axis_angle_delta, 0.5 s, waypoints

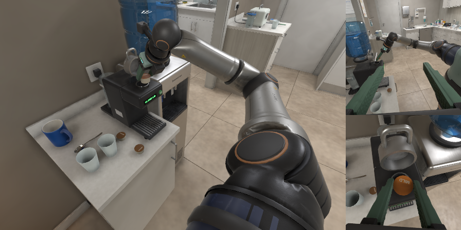R 492 -433 1089, 63 -21 -74, -32 -95 0, 39. L 370 79 1293, -20 -97 -16, -98 20 1, 80. Camera 90 -67 1371, 45 -60 -66, -80 -60 0

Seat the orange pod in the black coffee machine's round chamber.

right position: 0.1 0.0 -0.6; rotation: 0.34 0.94 -0.06 0.1; gripper: 3.7
left position: 0.0 0.0 0.0
